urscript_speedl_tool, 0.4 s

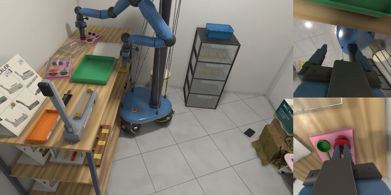R -590 820 1897, 0 100 0, -94 0 35, 13. L -119 838 1400, 0 100 0, 10 0 100, 94. Base. Camera 890, 4 65 76, 100 -6 0

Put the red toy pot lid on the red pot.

speedl(in_tool([0.000, 0.001, 0.020, 0.00, 0.00, 0.00]), a=5) # right
rq_move(231) # right
speedl(in_tool([0.000, 0.000, 0.000, 0.00, 0.00, 0.00]), a=5) # left
rq_move(0) # left
set_base([0.000, 0.000, 0.000])
